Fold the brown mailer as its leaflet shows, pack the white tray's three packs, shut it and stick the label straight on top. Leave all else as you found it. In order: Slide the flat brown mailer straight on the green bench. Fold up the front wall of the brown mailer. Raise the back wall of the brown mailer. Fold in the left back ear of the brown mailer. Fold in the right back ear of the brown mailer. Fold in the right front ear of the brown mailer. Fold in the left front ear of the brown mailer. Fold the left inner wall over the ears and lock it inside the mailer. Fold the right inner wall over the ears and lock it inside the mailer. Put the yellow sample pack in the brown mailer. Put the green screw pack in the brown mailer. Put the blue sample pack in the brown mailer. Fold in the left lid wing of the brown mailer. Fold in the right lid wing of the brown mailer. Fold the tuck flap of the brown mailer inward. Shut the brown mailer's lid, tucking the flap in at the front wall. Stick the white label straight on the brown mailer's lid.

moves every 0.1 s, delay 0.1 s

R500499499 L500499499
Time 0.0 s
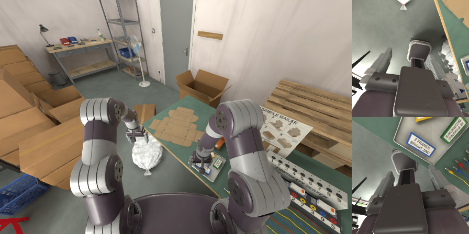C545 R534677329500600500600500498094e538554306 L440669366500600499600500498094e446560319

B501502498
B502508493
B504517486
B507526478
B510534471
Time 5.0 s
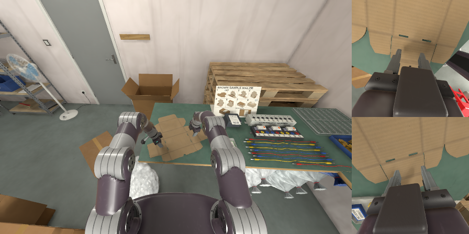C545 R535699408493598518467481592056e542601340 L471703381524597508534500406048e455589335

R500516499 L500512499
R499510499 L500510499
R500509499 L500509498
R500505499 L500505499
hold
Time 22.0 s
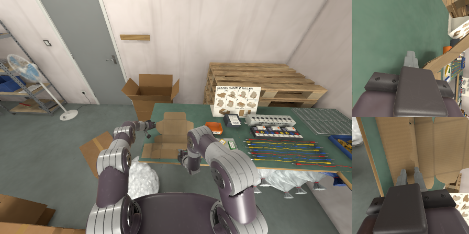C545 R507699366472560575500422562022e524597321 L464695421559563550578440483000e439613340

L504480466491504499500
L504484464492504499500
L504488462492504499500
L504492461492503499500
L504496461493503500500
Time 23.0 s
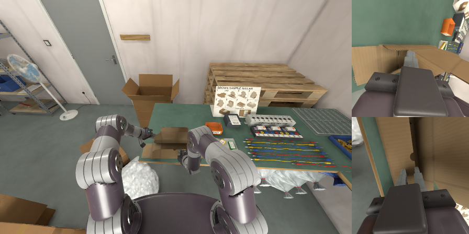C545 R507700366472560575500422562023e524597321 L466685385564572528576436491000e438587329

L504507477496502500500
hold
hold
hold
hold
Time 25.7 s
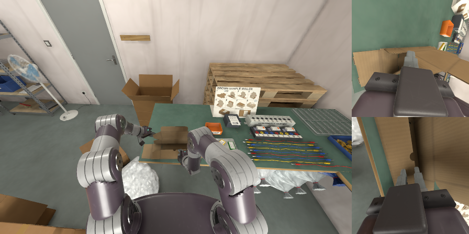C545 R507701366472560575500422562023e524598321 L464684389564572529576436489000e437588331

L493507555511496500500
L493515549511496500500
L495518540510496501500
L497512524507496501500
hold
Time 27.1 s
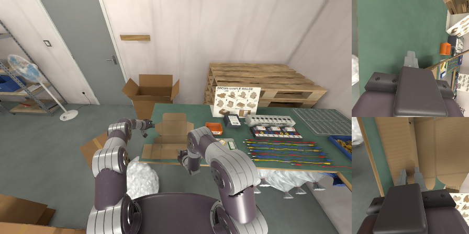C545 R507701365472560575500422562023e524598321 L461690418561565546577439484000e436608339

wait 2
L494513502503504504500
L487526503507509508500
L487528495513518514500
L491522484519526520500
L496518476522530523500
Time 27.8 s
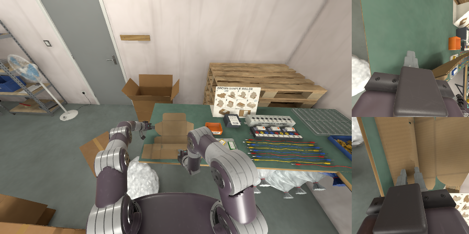C545 R507701365472560575500422562023e525598320 L457698418560567544580450466000e434617339

L500516474520528522500
L509514477513519515500
L517512479506509507500
L513507474499501502500
L504502466495496500500
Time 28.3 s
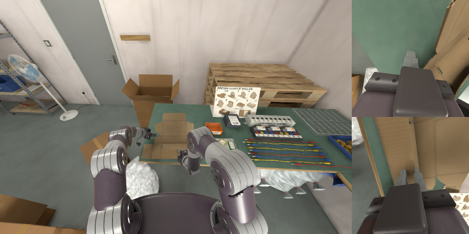C545 R507701366472560575500422562023e524598321 L459707406557571541567488427000e436616335

L498499463493493499500
L500499462491491499500
L508495465489489498500
L518492470488487498500
L527492477486484497500
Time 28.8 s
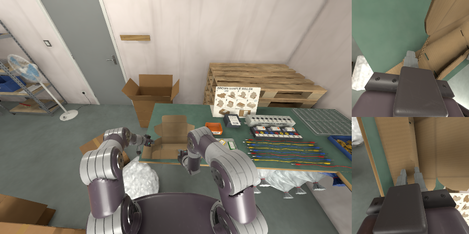C545 R507701366472560575500422562023e525598321 L460706388552576539576479439000e438604328

L532495485485482497500
L535501494485480497500
L535505502486480497500
L532506512487482498500
L526506518489484498500
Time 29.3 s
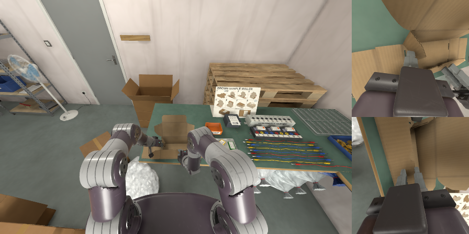C545 R507701366472560575500422562023e524598321 L476705382543584535590464475000e451596328

L515503514494490499500
L505500505
L501499500
hold
hold
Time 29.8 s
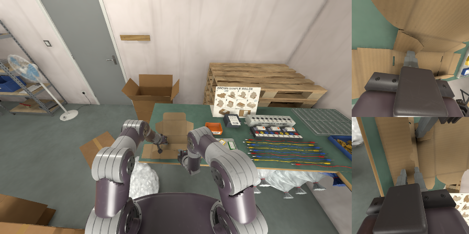C545 R507701366472560575500422562023e524598321 L483707387538587532592462493000e457597332

hold
hold
hold
hold
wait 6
L499499498500501500500
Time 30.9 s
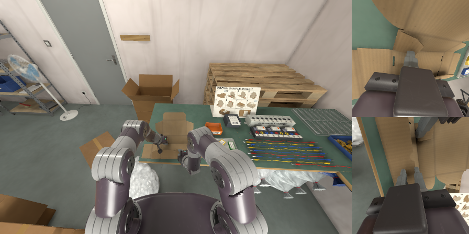C545 R507701366472560575500422562023e524598321 L483707387538586532592462493000e457597332

L494497488501506502500
L491496479501510505500
L502499480494505508500
L516503487486498511500
L524506492483494513500
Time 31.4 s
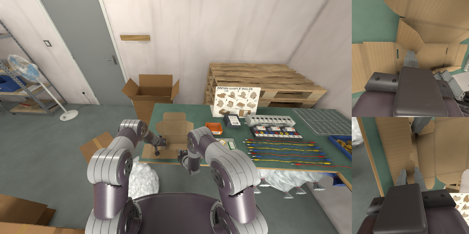C545 R507701366472560575500422562023e525598321 L481706381535589527593467486000e458593331

L523507493485494513500
L516509494489495510500
L507513498
L501513500
L500507500500499500500
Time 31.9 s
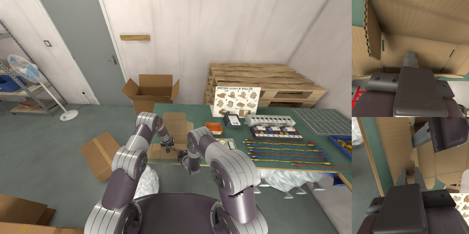C545 R507701365471560575500422562023e524598321 L489710377516598509599484499000e471594339

hold
hold
hold
R500502497489502498500
R500498494479504496500
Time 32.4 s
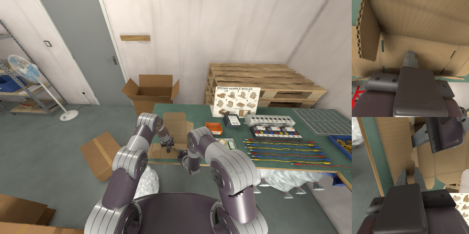C545 R507701366472559575500422562022e524598321 L489712378516598509599484500000e471594340

R500496492476504495500
R499493492477503495500
R500493491478503495500
R500494490479503495500
R500496489480503494500
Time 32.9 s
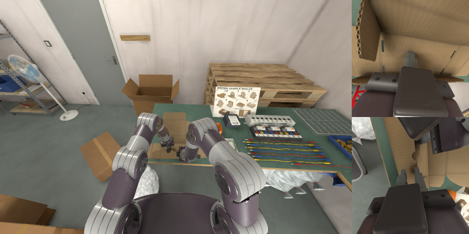C545 R507698362481585549500450586024e524582319 L489712378516598508599484500000e471594340

R501495488480502493500
R504486490480502493500
R511477495480504493500
R521473509481515494500
R529476521482527495500
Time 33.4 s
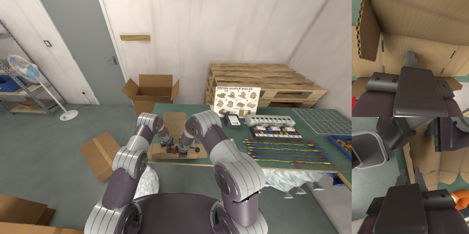C545 R508693357492598520501480598024e524574319 L490712378516598508599484500000e471594339

R534484531488538497500
R535493536495542500500
R535501539501531507500
R534505540505516514500
R534506541508508518500
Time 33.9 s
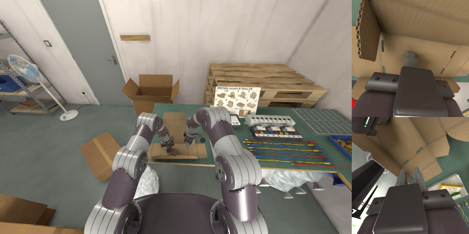C545 R524685370498600500553501585024e536576327 L489712377516598508599484500000e471594339

R534507542508506519500
R534507542508505519500
R531508541509505519500
R519515540512506519500
R505523538515507518500e523543513 Le500506500
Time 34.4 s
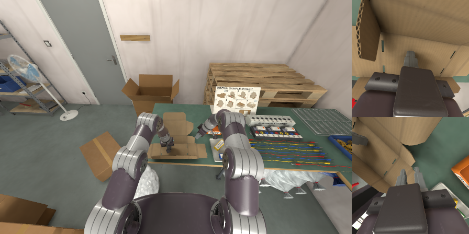C545 R543689394463592515563512577024e557590334 L489712377516598508599484500000e471594339

R493529533516507516500e513544512
R485530526515506513500e504545506 Le500507501
R479526514511504508500
R476519502
R483511497
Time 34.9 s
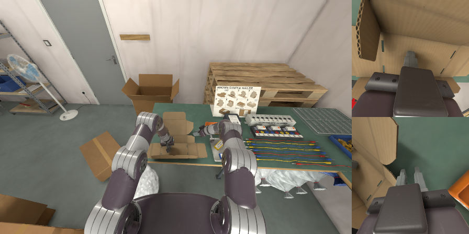C545 R539702409444573539567512573024e562610338 L489710377516598508599484500000e471593339

R492504498
hold
hold
R500500483498502501477
R501499467496505501500
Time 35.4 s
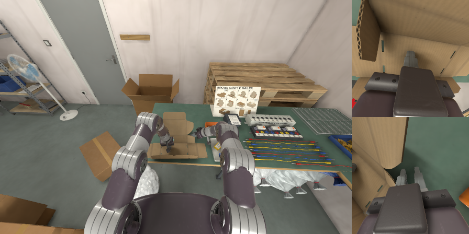C545 R535704409444572541567511573023e560612338 L489710377516598508599484500000e471593339

R503497461494507501500
R502497460492509501500
R494494463490511501500
R485491468488513501500
R475491475486515502500
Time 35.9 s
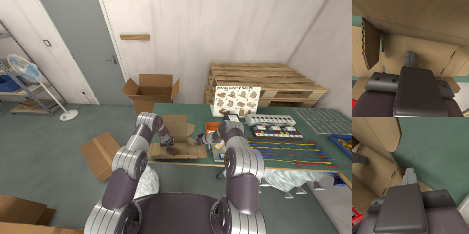C545 R535703390449576540577520561000e559600333 L489710378516598508599484500000e471593339

R468493482485518502500
R465499491485520502500
R465505500486520502500
R468509511487519502500
R474510518489517501500
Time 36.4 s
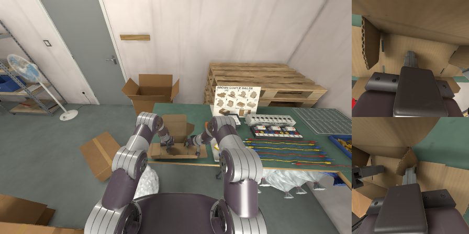C545 R520702383458584535590535525000e545592332 L489710378516598508599484500000e471593339

R485506514493511501500
R494501506
hold
R500499500
hold
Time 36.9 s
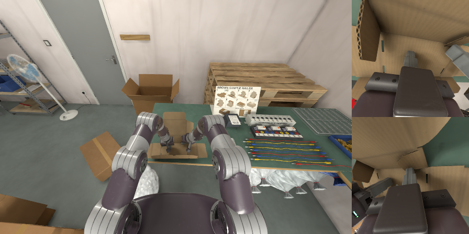C545 R512704388462587532592538505000e539594336 L489710377516598508599484500000e471593339

hold
hold
hold
hold
hold
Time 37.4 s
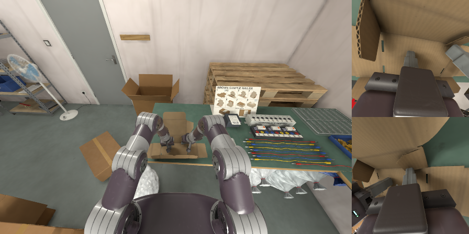C545 R512704388462587532592538506000e539594336 L489710378516598508599484500000e471593339

hold
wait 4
R502499498501498500500
R514494489506490499500
R528489479511482499500
R540490481511481499500e534491491
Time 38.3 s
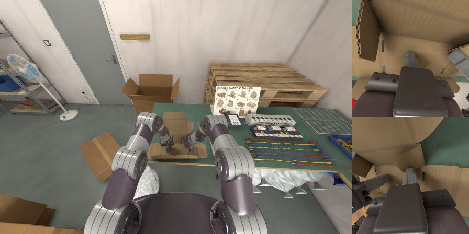C545 R517703385460585533592537517000e541593335 L490710377516598508599484500000e471593339

R546495485505485498500e537493499 Le501505501
R545501480491498498500
R540505470479511497500
R534505460476516496500
R528505454479514495500
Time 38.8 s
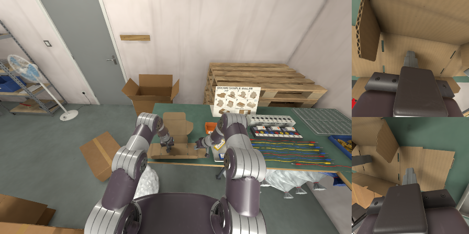C545 R538703373460589522591536518000e557589333 L489711377516598508599484500000e471594339

R518504450486509496500 L500506500501500500500
R506504449493505498500
R493503453497502499500
R483502463
R474501486
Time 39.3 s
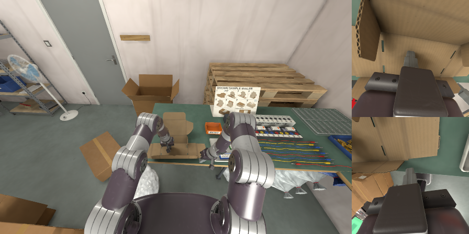C545 R543705350465593511594535501000e560584328 L489711378515598508599485500000e471594339

R471501506
R480501510
hold
hold
hold
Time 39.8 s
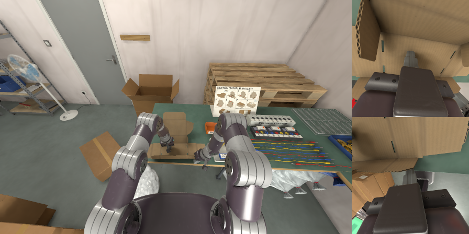C545 R533705349466593510594534501000e552584328 L489711377516598508599484500000e471594339

R500499500
R500499503
R501500515
R502500528500501500500
R498500534
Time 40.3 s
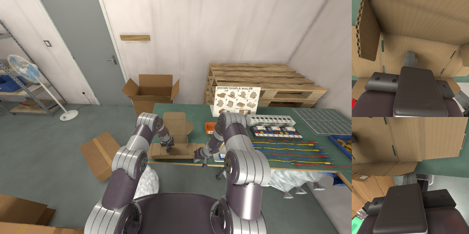C545 R534705351466593510594534501000e553585329 L489711378516598508599484500000e471594339

R491500533
R481499527
R473499521
R468499511
R466499502
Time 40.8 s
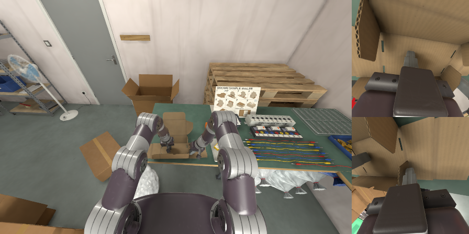C545 R525705367466593510594534500000e547587335 L489711378516598508599484500000e471594339

R468499491
R472500484500500500500
R484500487
hold
hold
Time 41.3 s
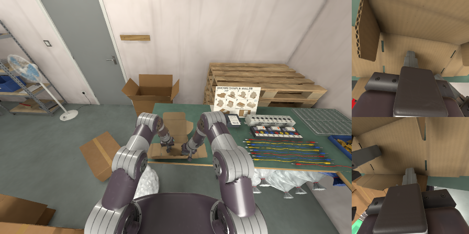C545 R513705363466594510594534500000e537587333 L489711378516598508599484500000e471594339

hold
hold
hold
hold
hold
hold
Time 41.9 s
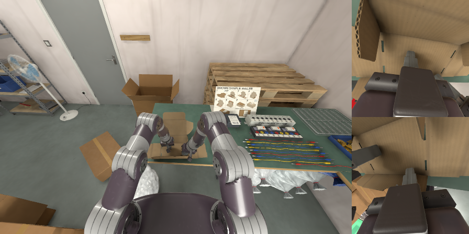C545 R513705362466593510594534500000e536587333 L489711378516598508599484500000e471594339

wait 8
R501499502 L500503499
R507500511500500499500 L497486498
R511500520500500497500 L494466495
R498500521499500492500 L490454491501500499500
R480501517499501488500 L484457482500500498500
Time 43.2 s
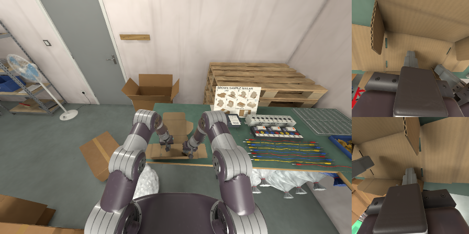C545 R515706367469595509595531500000e538587334 L488702375516598509599484500000e470587336

R473503514500501488500 L475472472500501495500
R476506511501501490500 L468487463501501493500
R486512507501501494500 L465495458501501493500
R496514502 L466497458500501494500e468490486
R501510500e500508502 L467498457500501494500e466494485
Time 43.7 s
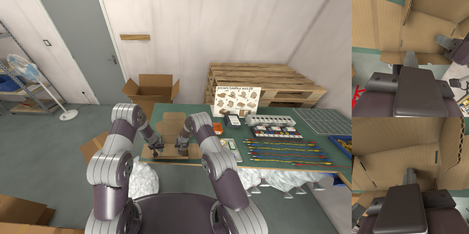C545 R506709374485599508599515499000e525592336 L474692359526596509597474498000e459572328

L468502460500501494500
L474514472500501495500
L481527485500501496500
L491534497
L497534504
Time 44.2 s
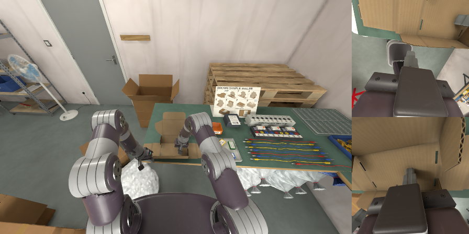C545 R506709375485598508599515499000e525593338 L460699346535593509594465496000e443576325

L500521505
L501507502
hold
L500499501
L499499504
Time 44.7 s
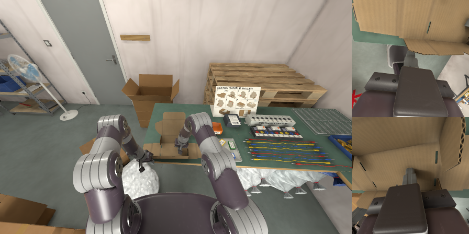C545 R505709375485598508599516499000e525593338 L460707347535593509594465496000e442585328

L497500516
L495499529500501500500
L500499535
L507499535
L518500530
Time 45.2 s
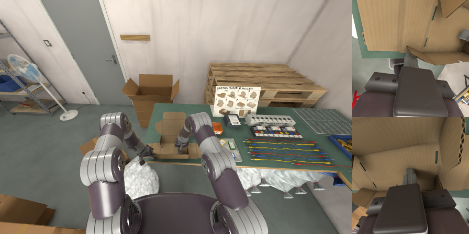C545 R506709375485598508599515499000e525593337 L460707358535593508594465496000e442586332

L527499524
L533499514
L535499504
L534499492
L530499484
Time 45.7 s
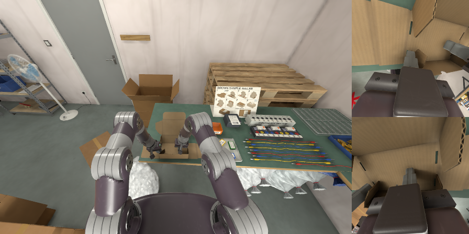C545 R506709375485598508599515498000e525593337 L474707366534593509594466496000e452588336

L518500487
L506500495
hold
L500500500
hold
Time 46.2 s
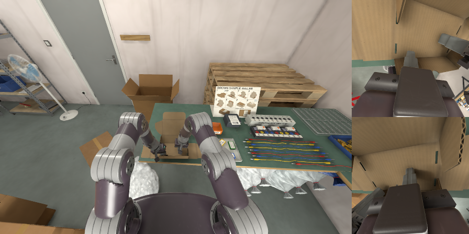C545 R505709375485598508599516498000e525593337 L480706362535593509594466496000e458587333

hold
hold
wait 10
L498500502
L485500511
L471500518
